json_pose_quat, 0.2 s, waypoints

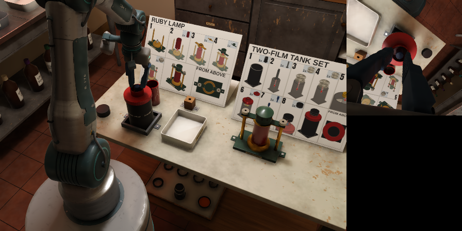R 451 136 202, -4 9 -100, -28 96 10, 27. Base. Camera -276 -473 945, 61 37 -70, 49 -87 -5
{"arm": {"position": [0.451, 0.136, 0.202], "rotation": [0.016, 0.143, -0.989, -0.046], "gripper": 0.027}, "base": [0.000, 0.000, 0.000]}

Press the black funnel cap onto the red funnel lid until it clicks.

{"arm": {"position": [0.450, 0.141, 0.228], "rotation": [0.017, 0.142, -0.989, -0.046], "gripper": 0.067}}
